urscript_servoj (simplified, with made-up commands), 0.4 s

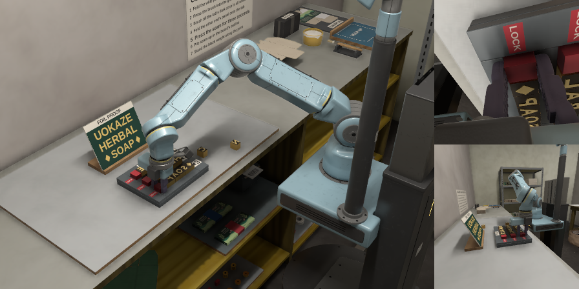R joints -31 55 48 81 -65 74 -24, 393 504 49, 2 1 -100, 100 0 2, 26. Torso joints 438. Camera -495 1366 1064, 51 -64 -57, -78 -62 0
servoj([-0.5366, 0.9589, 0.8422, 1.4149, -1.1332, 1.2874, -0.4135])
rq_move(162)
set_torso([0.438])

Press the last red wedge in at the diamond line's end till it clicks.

servoj([-0.5306, 0.9620, 0.8464, 1.4089, -1.1215, 1.2955, -0.4298])
rq_move(126)
